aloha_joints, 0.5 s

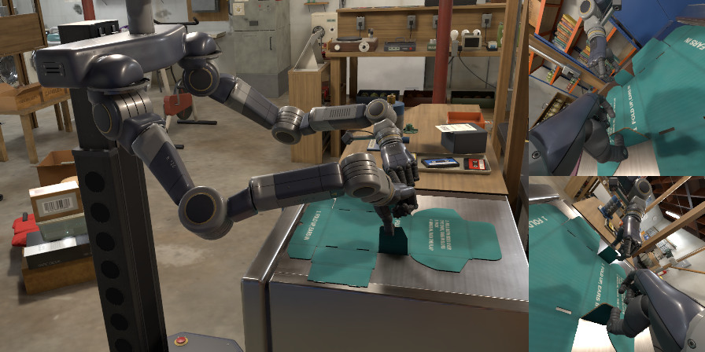R joints 23 59 -46 54 82 -69 -73, 647 -97 909, 26 19 -95, 19 95 24, 15, tips 17 28 105, 17 72 107, 6 44 73, -10 41 65, -21 39 59. L joints 22 59 -48 55 80 -66 -69, 646 74 903, 26 -17 -95, -21 95 -23, 19, tips 16 -24 106, 17 -72 107, 6 -44 74, -10 -40 65, -22 -39 59. Torso joints 558. Base. Camera 693 -1168 1438, -29 89 -36, 96 29 -5
[0.379, 1.023, -0.841, 0.960, 1.394, -1.149, -1.206, 0.20, 0.016, -0.024, 0.106, 0.017, -0.072, 0.107, 0.006, -0.044, 0.074, -0.010, -0.040, 0.065, -0.022, -0.039, 0.059, 0.409, 1.032, -0.802, 0.936, 1.422, -1.205, -1.276, 0.16, 0.017, 0.028, 0.105, 0.017, 0.072, 0.107, 0.006, 0.044, 0.073, -0.010, 0.041, 0.065, -0.021, 0.039, 0.059, 0.558, 0.000, 0.000, 0.000]

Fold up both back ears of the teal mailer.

[0.343, 0.922, -0.752, 0.911, 1.524, -1.089, -1.400, 0.14, 0.017, -0.024, 0.106, 0.017, -0.070, 0.109, 0.006, -0.043, 0.074, -0.010, -0.040, 0.065, -0.021, -0.039, 0.059, 0.373, 0.932, -0.719, 0.881, 1.542, -1.156, -1.461, 0.11, 0.017, 0.025, 0.105, 0.018, 0.066, 0.105, 0.006, 0.044, 0.072, -0.010, 0.040, 0.064, -0.021, 0.039, 0.059, 0.558, 0.000, 0.000, 0.000]
